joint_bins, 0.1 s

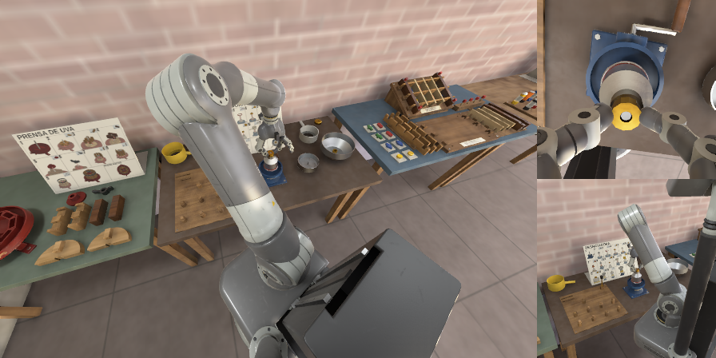R joints -15 33 -65 111 15 69 21, 448 -299 187, 0 -2 -100, -27 -96 2, 24, tips 0 -25 175, 30 95 176, 0 22 177, -30 95 176. Torso joints 700. Base. Camera -4 109 792, 45 -39 -80, -65 -76 0

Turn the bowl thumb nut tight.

128 129 128 128 129 128 130 16 128 128 128 128 128 128 128 128 128 128 128 128 128 128 128 128
